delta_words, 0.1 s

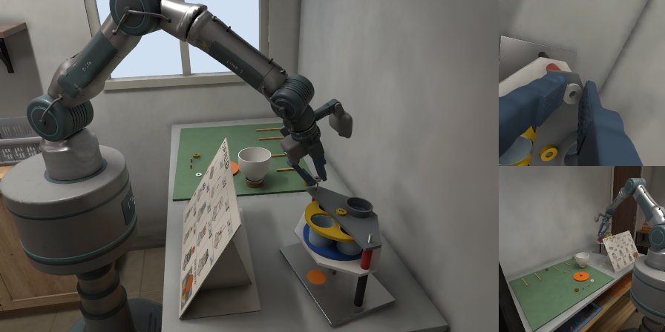R 174 488 819, 34 92 21, 87 -40 31, 18. Base. Camera 733, -1 49 87, 100 1 0

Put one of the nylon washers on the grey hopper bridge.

R down 2 close 3 B500500500
